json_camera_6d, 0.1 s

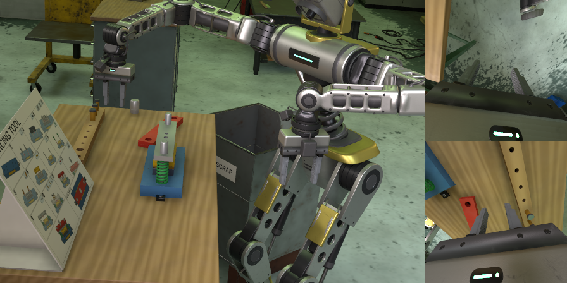R -298 -121 2055, -7 92 38, -98 -13 13, 38. L 206 89 1627, -8 92 38, 97 -1 23, 68. Base. Camera 833, 7 -92 -38
{"right": {"position": [-0.298, -0.121, 2.055], "rotation": [-0.171, 0.368, -0.914, -0.982, -0.134, 0.130], "gripper": 0.038}, "left": {"position": [0.206, 0.089, 1.627], "rotation": [-0.215, -0.390, 0.895, 0.974, -0.012, 0.228], "gripper": 0.068}, "base": [0.000, 0.000, 0.000]}

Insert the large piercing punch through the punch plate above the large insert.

{"right": {"position": [-0.333, -0.135, 2.096], "rotation": [-0.205, 0.363, -0.909, -0.976, -0.147, 0.162], "gripper": 0.038}, "left": {"position": [0.206, 0.089, 1.627], "rotation": [-0.215, -0.390, 0.896, 0.973, -0.011, 0.229], "gripper": 0.068}, "base": [0.000, 0.000, 0.000]}
